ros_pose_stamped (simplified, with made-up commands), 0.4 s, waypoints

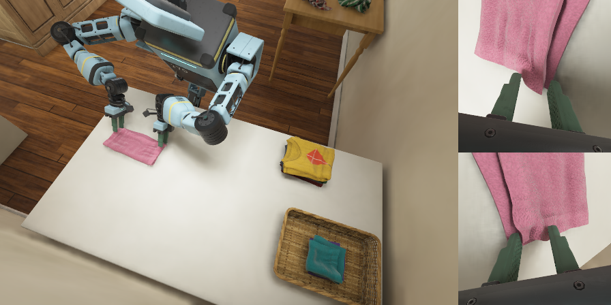R 454 -216 32, 52 6 -85, 84 10 53, 34. L 420 24 32, 52 7 -85, -85 -10 -52, 34. Base. Camera 776 510 969, -43 -17 -88, -45 89 5
right_pose: {position: {x: 0.4540, y: -0.2157, z: 0.0315}, orientation: {x: 0.639, y: 0.719, z: 0.205, w: 0.181}}
right_gripper: {position: 0.0337}
left_pose: {position: {x: 0.4202, y: 0.0241, z: 0.0322}, orientation: {x: -0.721, y: 0.638, z: -0.180, w: 0.204}}
left_gripper: {position: 0.0338}
base: {forward: 0.0000, left: 0.0000, turn_left: 0.000}

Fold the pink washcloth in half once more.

right_pose: {position: {x: 0.4195, y: -0.2206, z: 0.0519}, orientation: {x: 0.645, y: 0.728, z: 0.170, w: 0.155}}
left_pose: {position: {x: 0.3852, y: 0.0198, z: 0.0527}, orientation: {x: -0.729, y: 0.645, z: -0.153, w: 0.171}}
